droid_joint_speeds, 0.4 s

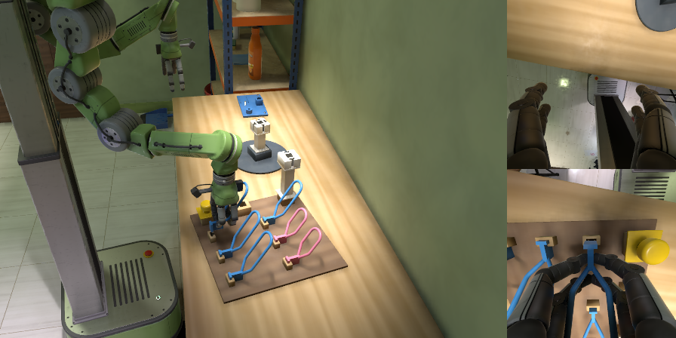R joints 39 -23 52 70 135 125 6, 350 -422 867, -3 -1 -100, -2 100 0, 1, tips 18 -10 144, 18 8 144, -18 4 145, -18 -5 145. L joints -2 -61 93 86 107 162 -160, 340 187 1045, 0 0 -100, 0 -100 0, 126, tips 18 74 147, 18 -74 147, -18 -74 147, -18 74 147. Torso joints 805. Base. Camera 102 -1337 1737, 28 76 -59, 94 -33 1

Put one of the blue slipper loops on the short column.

[-0.10, -0.09, 0.13, 0.05, -0.09, 0.14, -0.13, 1.00, 0.000, 0.000, 0.000, 0.000, 0.000, 0.000, 0.000, 0.000, 0.000, 0.000, 0.000, 0.000, 0.00, 0.00, 0.00, 0.00, 0.00, 0.00, 0.00, 0.00, 0.000, 0.000, 0.000, 0.000, 0.000, 0.000, 0.000, 0.000, 0.000, 0.000, 0.000, 0.000, 0.000, 0.000, 0.000, 0.000]
